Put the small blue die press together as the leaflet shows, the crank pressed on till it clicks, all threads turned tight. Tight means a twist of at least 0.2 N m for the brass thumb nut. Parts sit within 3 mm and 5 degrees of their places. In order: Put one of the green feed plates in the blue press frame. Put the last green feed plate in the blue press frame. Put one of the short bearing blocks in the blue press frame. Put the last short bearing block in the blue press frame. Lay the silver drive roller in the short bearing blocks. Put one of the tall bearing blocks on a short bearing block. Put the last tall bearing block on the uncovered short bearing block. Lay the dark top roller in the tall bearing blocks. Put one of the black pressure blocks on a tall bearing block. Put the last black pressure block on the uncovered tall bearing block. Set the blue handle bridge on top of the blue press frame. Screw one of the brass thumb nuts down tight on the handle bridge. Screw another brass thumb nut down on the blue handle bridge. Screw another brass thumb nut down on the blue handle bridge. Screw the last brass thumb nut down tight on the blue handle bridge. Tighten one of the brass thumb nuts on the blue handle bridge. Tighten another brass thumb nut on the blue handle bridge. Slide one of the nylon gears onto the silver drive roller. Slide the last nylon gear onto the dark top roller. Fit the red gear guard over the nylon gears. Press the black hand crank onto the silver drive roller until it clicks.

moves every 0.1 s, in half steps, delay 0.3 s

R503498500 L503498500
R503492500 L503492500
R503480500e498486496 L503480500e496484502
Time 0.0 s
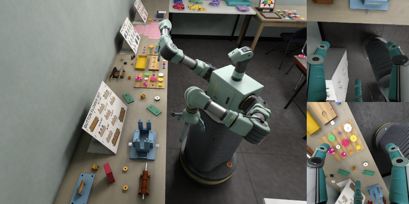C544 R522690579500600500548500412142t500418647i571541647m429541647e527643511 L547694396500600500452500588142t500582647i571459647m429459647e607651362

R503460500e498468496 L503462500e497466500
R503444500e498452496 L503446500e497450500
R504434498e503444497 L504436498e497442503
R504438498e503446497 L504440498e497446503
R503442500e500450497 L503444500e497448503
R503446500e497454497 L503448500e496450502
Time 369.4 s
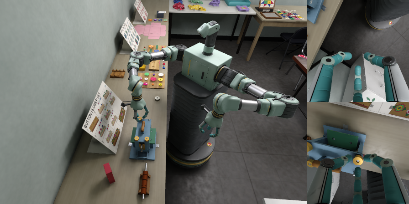C544 R479720438505599488517511598033t500475647i522512647m479512647e473659516 L577704400491600504545501589036t500526647i522487646m477487647e653648396

R502498504493360515500
R500498503493360515500
R500498503491360516500
R500500503491358516500
R502502504491358516500
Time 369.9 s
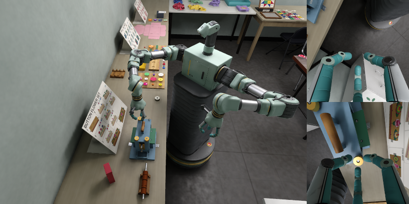C544 R479720438506599488421511560033t500475647i522512647m479512647e474656516 L577704400491600504545501589036t500526647i522487646m477487647e653648396

R500506506488360516500
R500508506485368514500
R499506504488408511500
R499502504493454505500
hold
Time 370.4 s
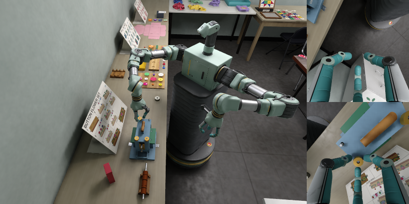C544 R479721438506599487410500457033t500475647i522512647m479512647e474655517 L577705400491600504545501589036t500526647i522487646m477487647e653648396

hold
R502496501500500500500
hold
R502498504
hold
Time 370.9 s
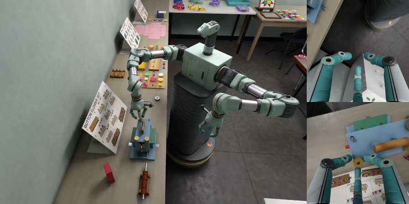C544 R479721439507599485427495432033t500475647i522512647m479512647e473656518 L577704400491600504545501589036t500526647i522487646m477487647e653648396

hold
Rt500505500i496498500m504498500
Rt500506500i495497500
R500498503m504498500
Rt500506500i495497500m504497500
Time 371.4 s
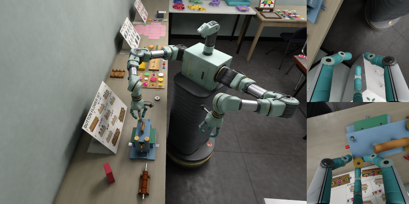C544 R479721439507599485427495432033t500475647i522512647m479512647e473656518 L577704400491600504545501589036t500526647i522487646m477487647e653648396

Rt500506500i499500500m504497500
Rt500502499i497499499m501499499
Rt500504497i493496496m505497497
Rt500507496i488493494m510495495
Rt500506497i490494495m508495496
Ri491495496
